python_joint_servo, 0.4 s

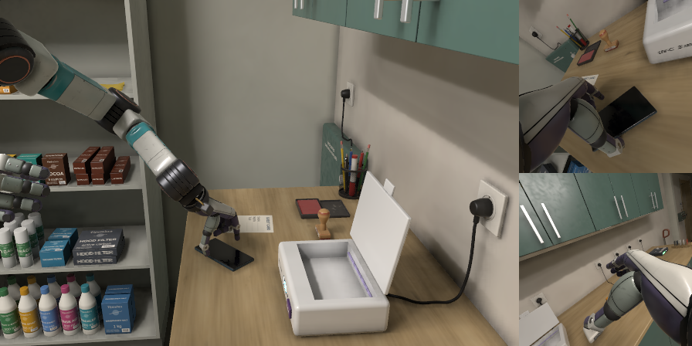R joints 22 15 -30 138 8 -67 82, 462 37 402, 39 83 -39, 91 -30 27, 93, tips 15 -10 122, 21 103 119, 4 105 123, -13 105 119, -28 101 98. L joints -33 55 7 113 14 -85 107, 267 529 33, 1 1 -100, -8 -100 -1, 53, tips 15 2 122, 16 -96 121, 6 -36 87, -8 -32 78, -18 -32 70. Torso joints 574. Camera 972 -172 592, -60 72 -35, 77 64 0
right.servo_j([0.390, 0.257, -0.531, 2.411, 0.140, -1.174, 1.432])
right.gripper.move(0.093)
right.move_thumb(0.015, -0.010, 0.122)
right.move_index(0.021, 0.103, 0.119)
right.move_middle(0.004, 0.105, 0.123)
right.move_ring(-0.013, 0.105, 0.119)
right.move_little(-0.028, 0.101, 0.098)
left.servo_j([-0.568, 0.965, 0.120, 1.965, 0.237, -1.478, 1.867])
left.gripper.move(0.053)
left.move_thumb(0.015, 0.002, 0.122)
left.move_index(0.016, -0.096, 0.121)
left.move_middle(0.006, -0.036, 0.087)
left.move_ring(-0.008, -0.032, 0.078)
left.move_little(-0.018, -0.032, 0.070)
torso.move(0.574)

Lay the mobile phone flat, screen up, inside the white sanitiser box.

right.servo_j([0.390, 0.257, -0.531, 2.411, 0.139, -1.175, 1.433])
left.servo_j([-0.522, 0.944, 0.074, 1.904, 0.239, -1.446, 1.851])
left.move_little(-0.018, -0.033, 0.070)
